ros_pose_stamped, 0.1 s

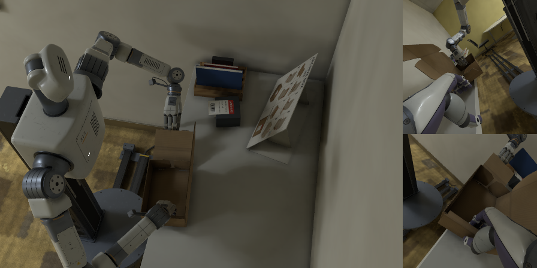R 354 -92 38, 2 -18 -98, -10 98 -18, 7, tips 16 34 124, 20 56 124, 5 56 123, -12 58 120, -28 56 110. L 283 337 57, 4 -39 -92, -10 92 -39, 69, tips 15 -5 125, 21 -89 126, 4 -89 125, -12 -90 122, -27 -88 109. Camera 686 -720 1793, -13 51 -85, 98 20 -3
right_pose: {position: {x: 0.3542, y: -0.0916, z: 0.0379}, orientation: {x: -0.051, y: 0.995, z: -0.091, w: 0.007}}
right_gripper: {position: 0.0071}
right_thumb: {thumb_x: 0.0155, thumb_y: 0.0339, thumb_z: 0.1236}
right_index: {index_x: 0.0196, index_y: 0.0557, index_z: 0.1240}
right_middle: {middle_x: 0.0045, middle_y: 0.0563, middle_z: 0.1235}
right_ring: {ring_x: -0.0123, ring_y: 0.0578, ring_z: 0.1199}
right_little: {little_x: -0.0278, little_y: 0.0563, little_z: 0.1096}
left_pose: {position: {x: 0.2831, y: 0.3373, z: 0.0571}, orientation: {x: -0.054, y: 0.979, z: -0.199, w: 0.009}}
left_gripper: {position: 0.0694}
left_thumb: {thumb_x: 0.0149, thumb_y: -0.0047, thumb_z: 0.1246}
left_index: {index_x: 0.0212, index_y: -0.0889, index_z: 0.1259}
left_middle: {middle_x: 0.0044, middle_y: -0.0892, middle_z: 0.1252}
left_ring: {ring_x: -0.0121, ring_y: -0.0898, ring_z: 0.1220}
left_little: {little_x: -0.0268, little_y: -0.0882, little_z: 0.1094}

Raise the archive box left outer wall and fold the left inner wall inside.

right_pose: {position: {x: 0.3550, y: -0.0933, z: 0.0324}, orientation: {x: -0.050, y: 0.994, z: -0.094, w: 0.005}}
right_gripper: {position: 0.0000}
right_thumb: {thumb_x: 0.0190, thumb_y: 0.0631, thumb_z: 0.1106}
right_index: {index_x: 0.0205, index_y: 0.0430, index_z: 0.1184}
right_middle: {middle_x: 0.0049, middle_y: 0.0497, middle_z: 0.1208}
right_ring: {ring_x: -0.0123, ring_y: 0.0575, ring_z: 0.1198}
right_little: {little_x: -0.0278, little_y: 0.0562, little_z: 0.1095}
left_pose: {position: {x: 0.2909, y: 0.3096, z: 0.0812}, orientation: {x: -0.054, y: 0.975, z: -0.215, w: 0.009}}
left_gripper: {position: 0.0692}
left_thumb: {thumb_x: 0.0147, thumb_y: -0.0048, thumb_z: 0.1245}
left_index: {index_x: 0.0212, index_y: -0.0891, index_z: 0.1259}
left_middle: {middle_x: 0.0044, middle_y: -0.0893, middle_z: 0.1252}
left_ring: {ring_x: -0.0121, ring_y: -0.0899, ring_z: 0.1220}
left_little: {little_x: -0.0277, little_y: -0.0916, little_z: 0.1081}
